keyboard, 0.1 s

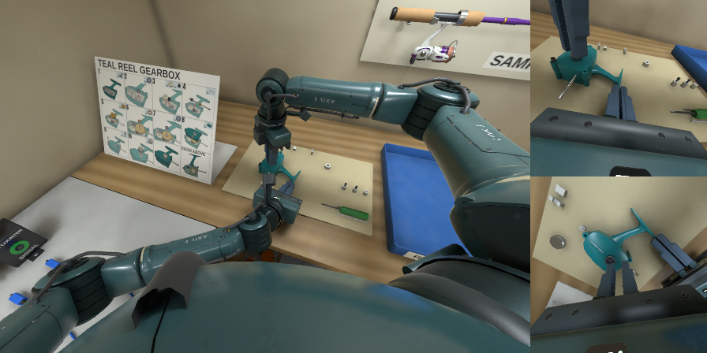R 17 402 422, 0 100 0, 46 0 -89, 13. L 70 448 356, 43 34 84, 89 0 -46, 2. Base. Head -20 49. Camera 477, 0 75 66, 100 0 0

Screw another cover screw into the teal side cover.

R> d13 r1 s3 q11
